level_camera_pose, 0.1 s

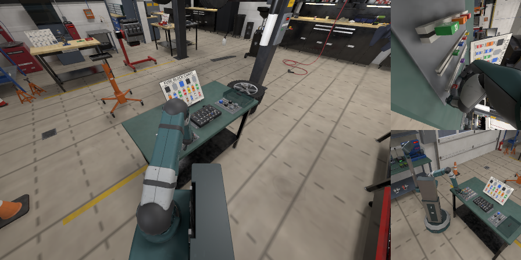R -6 799 694, 58 72 39, -56 -1 83, 6, tips 18 32 107, 18 61 108, 6 44 67. Base. Head -90 47. Camera 817, 0 73 69, 100 0 0
R498700423558572539444499583006t500500500i500500500m500500500 B500500500 E500500

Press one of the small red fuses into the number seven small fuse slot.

R498700423558572539445499583003t500502499i501497498
